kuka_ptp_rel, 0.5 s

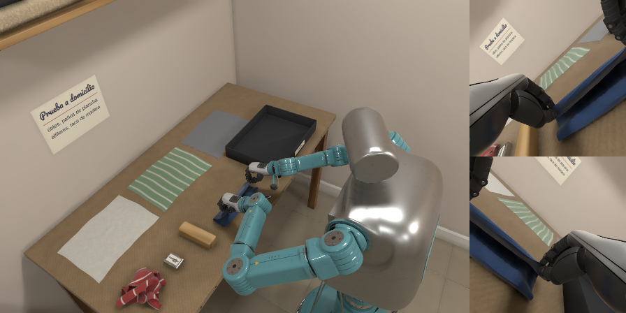R joints 50 25 -58 110 -1 -81 61, 567 -94 876, 33 0 -95, 95 0 33, 0, tips 16 42 123, 21 55 125, 4 53 124. L joints 69 32 -81 111 8 -79 81, 566 98 875, 32 0 -95, -95 0 -32, 0, tips 16 -42 123, 21 -55 125, 4 -54 124. Torso joints 267. Base. Camera -8 806 2006, 43 -59 -68, -84 -55 -6

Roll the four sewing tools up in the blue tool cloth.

R: PTP_REL {A1 -3.88, A2 1.61, A3 -3.43, A4 1.48, A5 -7.66, A6 2.64, A7 4.72}
L: PTP_REL {A1 -4.30, A2 0.64, A3 -2.82, A4 1.79, A5 -9.51, A6 -0.14, A7 4.30}
